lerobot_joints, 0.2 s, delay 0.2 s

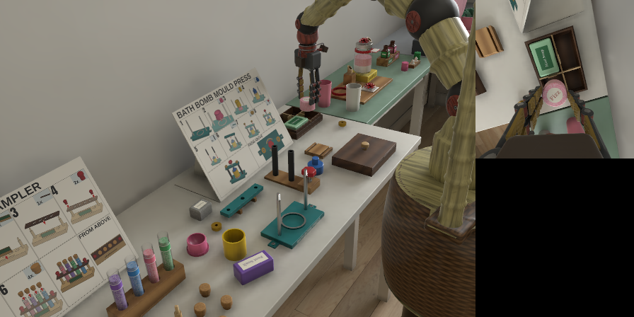R joints 21 49 15 59 0 56 -105, 748 -271 109, 1 -1 -100, 100 -9 1, 57. Torso joints 244. Base. Camera -325 990 820, 66 -55 -51, -67 -74 -8
{"j1.pos": 20.7, "j2.pos": 49.0, "j3.pos": 15.2, "j4.pos": 58.6, "j5.pos": -0.1, "j6.pos": 56.3, "j7.pos": -105.4, "grip.pos": 43, "t1.pos": 244.2, "forward.pos": 0.0, "left.pos": 0.0, "turn_left.pos": 0.0}

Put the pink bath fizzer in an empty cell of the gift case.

{"j1.pos": 20.9, "j2.pos": 50.0, "j3.pos": 15.5, "j4.pos": 58.3, "j5.pos": 0.5, "j6.pos": 55.7, "j7.pos": -105.5, "grip.pos": 34, "t1.pos": 244.2, "forward.pos": 0.1, "left.pos": -0.1, "turn_left.pos": 0.0}
